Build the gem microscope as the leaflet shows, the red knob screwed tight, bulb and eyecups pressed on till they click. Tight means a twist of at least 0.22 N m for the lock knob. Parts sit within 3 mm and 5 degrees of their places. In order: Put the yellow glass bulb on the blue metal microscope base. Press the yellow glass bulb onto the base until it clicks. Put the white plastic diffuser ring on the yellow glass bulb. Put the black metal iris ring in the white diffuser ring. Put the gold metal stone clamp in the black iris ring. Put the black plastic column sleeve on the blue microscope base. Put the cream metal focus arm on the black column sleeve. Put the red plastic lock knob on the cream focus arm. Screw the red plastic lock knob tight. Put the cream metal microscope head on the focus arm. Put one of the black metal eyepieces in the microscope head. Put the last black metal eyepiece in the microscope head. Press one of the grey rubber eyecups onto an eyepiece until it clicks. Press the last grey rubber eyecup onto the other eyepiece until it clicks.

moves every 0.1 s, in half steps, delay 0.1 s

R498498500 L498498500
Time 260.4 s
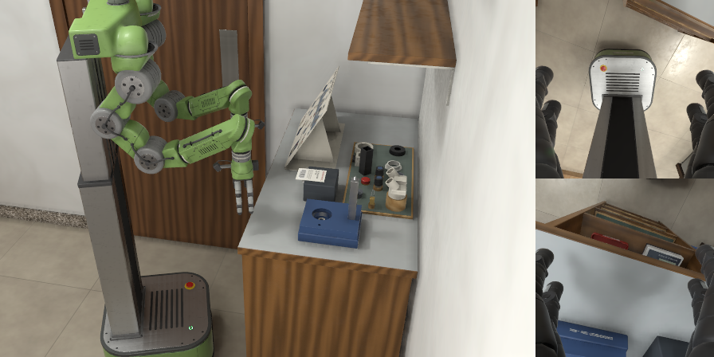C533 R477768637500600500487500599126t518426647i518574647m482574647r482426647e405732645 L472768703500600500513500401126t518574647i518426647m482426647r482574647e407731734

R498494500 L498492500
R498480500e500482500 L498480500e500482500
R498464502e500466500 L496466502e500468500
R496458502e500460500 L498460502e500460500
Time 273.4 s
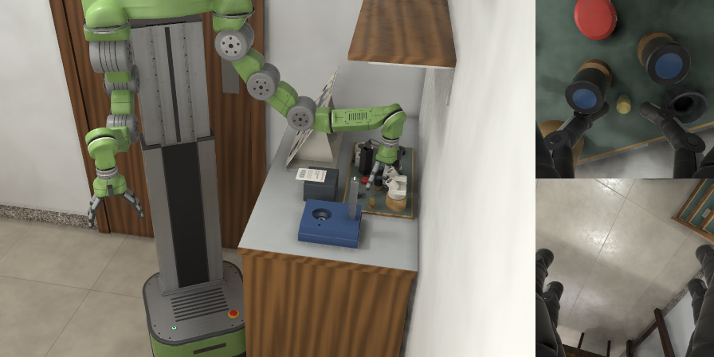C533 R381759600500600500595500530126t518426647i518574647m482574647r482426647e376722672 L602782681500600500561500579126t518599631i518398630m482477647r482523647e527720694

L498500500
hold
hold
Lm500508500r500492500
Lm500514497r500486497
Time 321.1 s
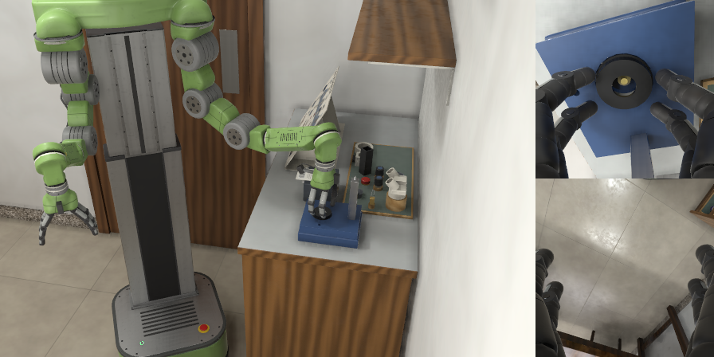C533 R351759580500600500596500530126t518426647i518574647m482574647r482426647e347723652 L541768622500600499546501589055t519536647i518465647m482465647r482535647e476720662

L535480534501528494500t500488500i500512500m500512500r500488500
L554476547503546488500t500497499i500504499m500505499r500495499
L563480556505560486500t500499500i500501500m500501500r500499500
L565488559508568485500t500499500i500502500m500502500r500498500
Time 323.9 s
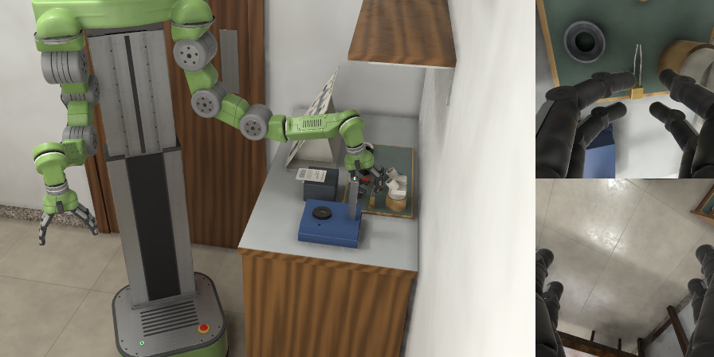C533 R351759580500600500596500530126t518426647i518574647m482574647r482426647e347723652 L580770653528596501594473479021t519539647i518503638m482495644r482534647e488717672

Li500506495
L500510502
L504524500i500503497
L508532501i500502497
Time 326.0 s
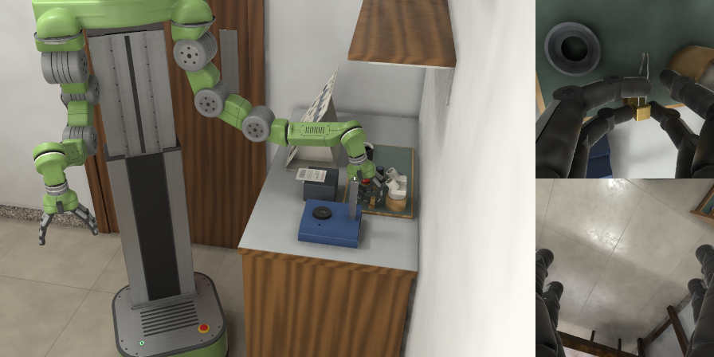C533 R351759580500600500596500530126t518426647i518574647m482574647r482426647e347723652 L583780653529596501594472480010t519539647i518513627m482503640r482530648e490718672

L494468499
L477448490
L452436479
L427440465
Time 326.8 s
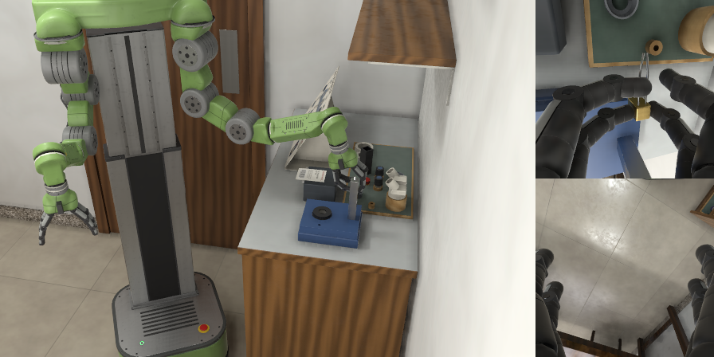C533 R351759580500600500596500530126t518426647i518574647m482574647r482426647e347723652 L563762642529596501594471479010t519539647i518513627m482503640r482530648e475720670

Re500500500 L415486427e457496488
L421498422
L429510421
L442516432
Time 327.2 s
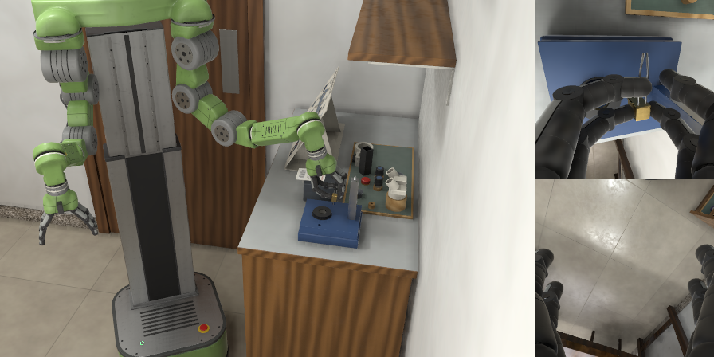C533 R351759580500600500596500530126t518426647i518574647m482574647r482426647e347723652 L545760626529596501594472479010t519539647i518513627m482503640r482530648e465721667

L459520446
L473518463
L486512481498502502500
L493506493
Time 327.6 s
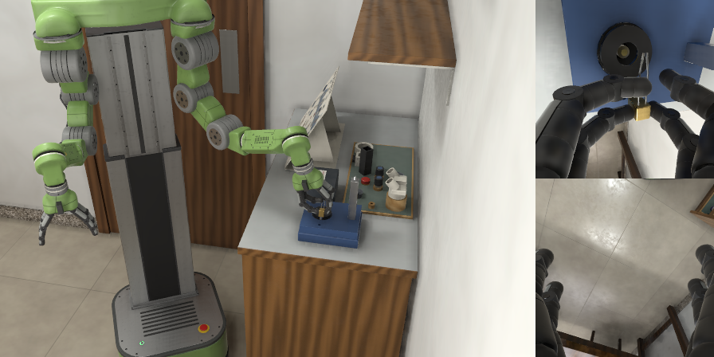C533 R351759580500600500596500530126t518426647i518574647m482574647r482426647e347723652 L535764614529596502594472479010t519539647i518513627m482503640r482530648e463722664

L496500500
hold
hold
L498504498500502498500
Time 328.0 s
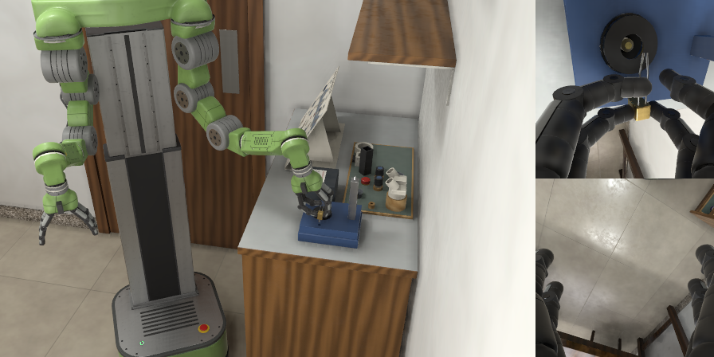C533 R351759580500600500596500530126t518426647i518574647m482574647r482426647e347723652 L534765613528596501594473479010t519539647i518513627m482503640r482530648e462722664

L499510494500504496500
L498510496498504496500
L498510500
hold
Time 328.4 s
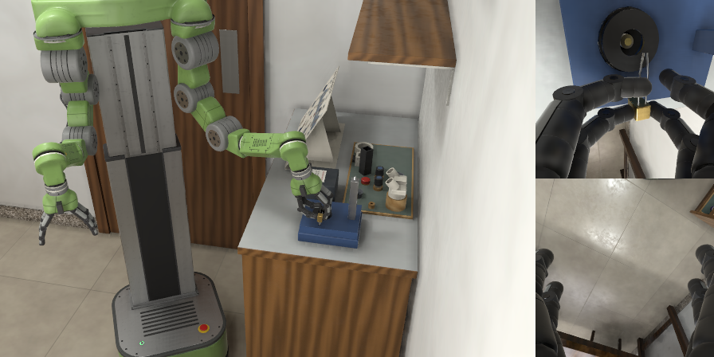C533 R351759580500600500596500530126t518426647i518574647m482574647r482426647e347723652 L534767611530595500593471477010t519539647i518513627m482503640r482530648e462723664

hold
hold
hold
L498500502500502498500
L500502502
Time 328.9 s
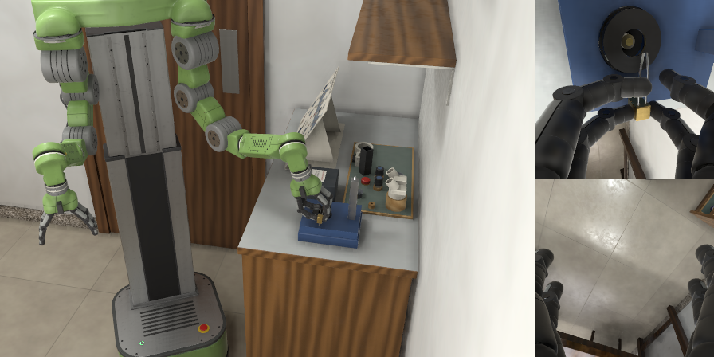C533 R351759580500600500596500530126t518426647i518574647m482574647r482426647e347723652 L534767611530595500593471477010t519539647i518513627m482503640r482530648e461724664

L500504502
L498508504
L498510504
L500512502
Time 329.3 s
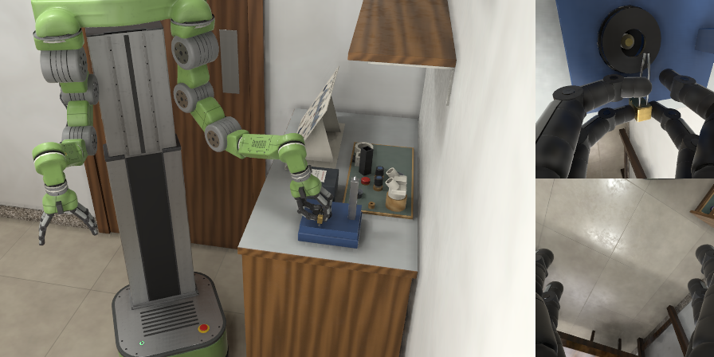C533 R351759580500600500596500530126t518426647i518574647m482574647r482426647e347723652 L534768612531595499592470476010t519539647i518513627m482504639r482531648e461724665

L500514502
L500514502
L500512502
L500512502
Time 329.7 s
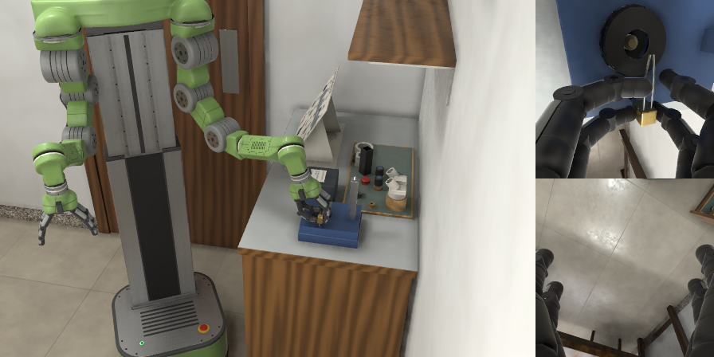C533 R351759580500600500596500530126t518426647i518574647m482574647r482426647e347723652 L534770612531595499592470476010t519539647i518514626m482505638r482531648e461725665

L500500502500500500500i500498502
hold
hold
Li500498502
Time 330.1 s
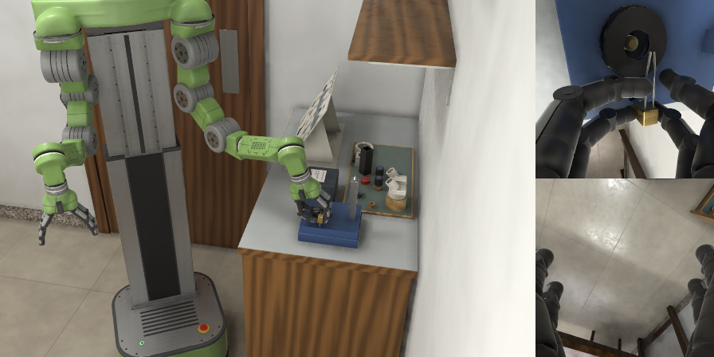C533 R351759580500600500596500530126t518426647i518574647m482574647r482426647e347723652 L535771612531595499592469476010t519539647i518513626m482505639r482531648e461725665

hold
hold
L498498502502500500500i500501499m500499501r500497499
Li500502498m500494504r500503500
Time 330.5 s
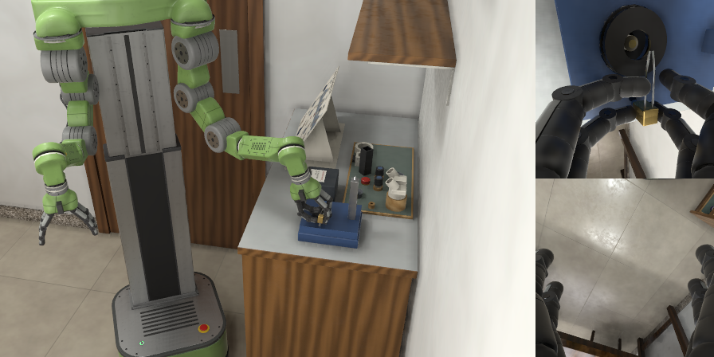C533 R351759580500600500596500530126t518426647i518574647m482574647r482426647e347723652 L534771612531595499592470476011t519539647i518512627m482505639r482531648e461725665

Lm500492504r500505500
Lm500492504r500505500
Li500500501m500495503r500502500
Li500499501r500500499
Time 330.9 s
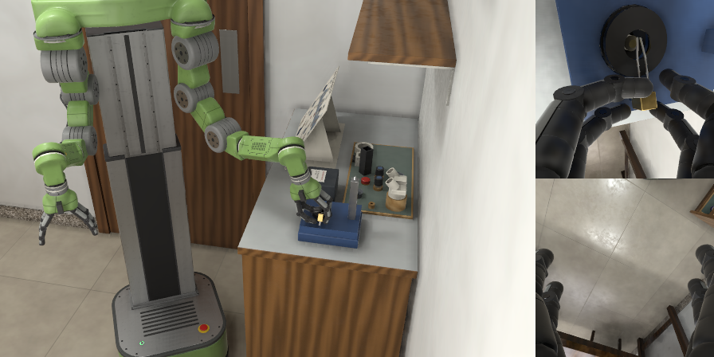C533 R351759580500600500596500530126t518426647i518574647m482574647r482426647e347723652 L534771612531595500592470476009t519539647i518514625m482498643r482535648e461725665

Lr500499499
hold
Lr500500499
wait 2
L499496506500500502500
L501496510500498502500
L503496514500496502500
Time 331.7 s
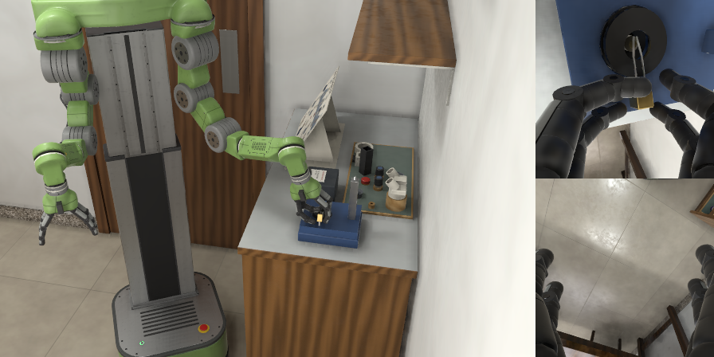C533 R351759580500600500596500530126t518426647i518574647m482574647r482426647e347723652 L534770612530595500592470476010t519539647i518513626m482495645r482534647e461725665

L502494516500496504500
L501494514500496504500
L499496512
L499498508500498500500
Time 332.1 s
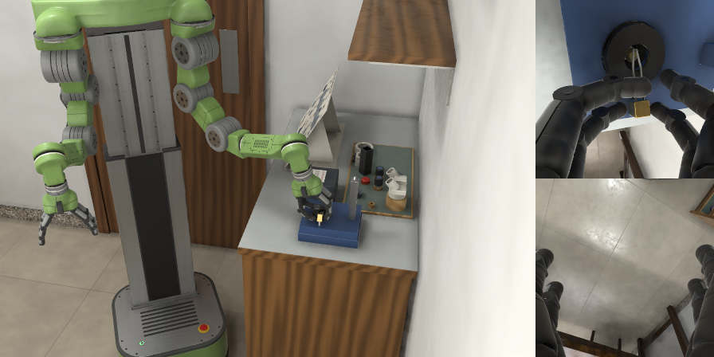C533 R351759580500600500596500530126t518426647i518574647m482574647r482426647e347723652 L535770615528596501594473479010t519539647i518513626m482495645r482534647e462724665

hold
hold
Lm500505497r500493500
Lm500508496r500494501
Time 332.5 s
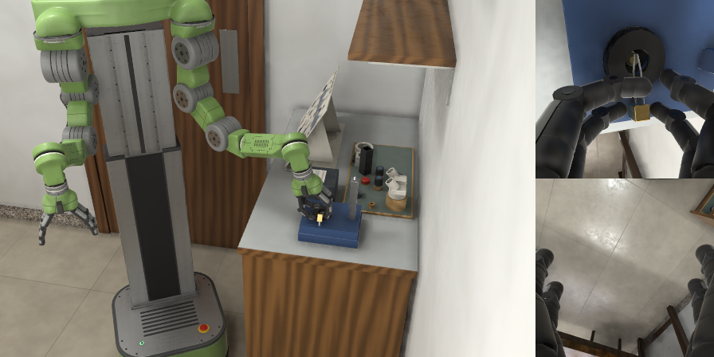C533 R351759580500600500596500530126t518426647i518574647m482574647r482426647e347723652 L535769616528596501594473479010t519539647i518513626m482495645r482534647e461724666

Lm500508496
Lm500506496r500494500
Lm500507496r500493500
Lm500508495
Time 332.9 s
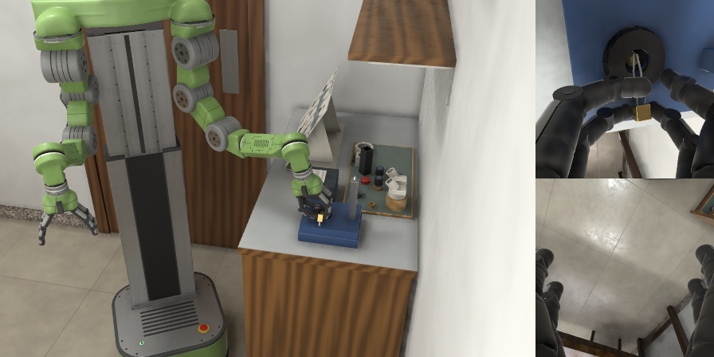C533 R351759580500600500596500530126t518426647i518574647m482574647r482426647e347723652 L535769616528596501594473479010t519539647i518513626m482502641r482530648e461724666

Lm500508495r500493499
hold
Lm500506496
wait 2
L498496498506500499500
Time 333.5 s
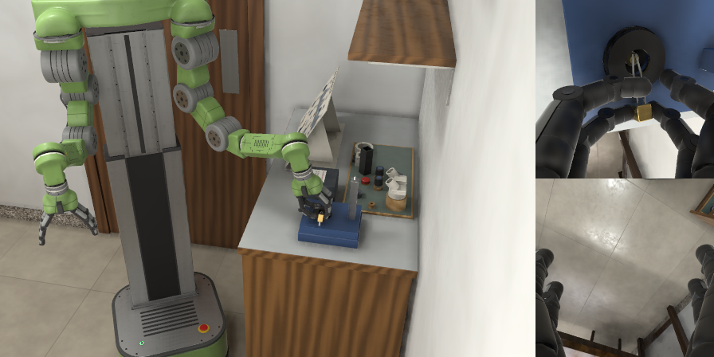C533 R351759580500600500596500530126t518426647i518574647m482574647r482426647e347723652 L535769616528596501594473479010t519539647i518513626m482503640r482530648e461724666

L498494496512500497500
L497492494518500498500
L497492492522500496500
L497492492524500496500
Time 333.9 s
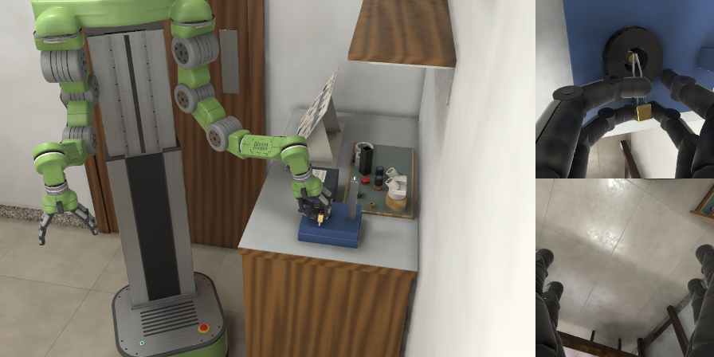C533 R351759580500600500596500530126t518426647i518574647m482574647r482426647e347723652 L535769615529595509594473477010t519539647i518513626m482503640r482530648e463723662

L497492492524500496500
L497492492522500496500
L497494492522500496500
L497494494518500496500
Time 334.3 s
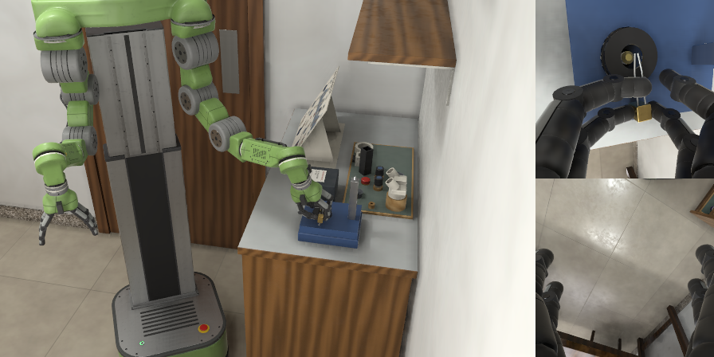C533 R351759580500600500596500530126t518426647i518574647m482574647r482426647e347723652 L535767613532591527593475472010t519539647i518513626m482503640r482530648e465719655

L496494496512500497500
L496498500506500499500
L498498502
hold
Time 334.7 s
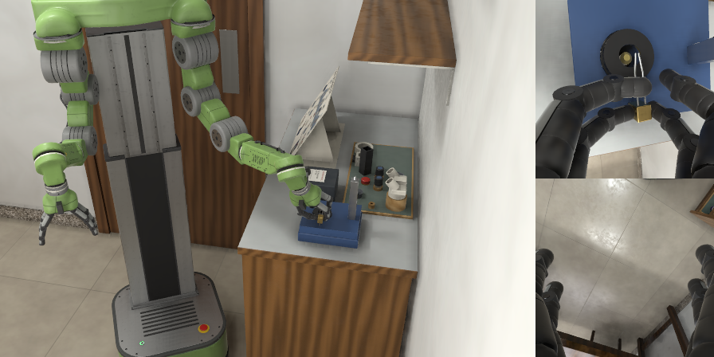C533 R351759580500600500596500530126t518426647i518574647m482574647r482426647e347723652 L535767612534587536592476470010t519539647i518513626m482503640r482530648e466716651

hold
hold
L496500504497504494500
L495502506493508487500
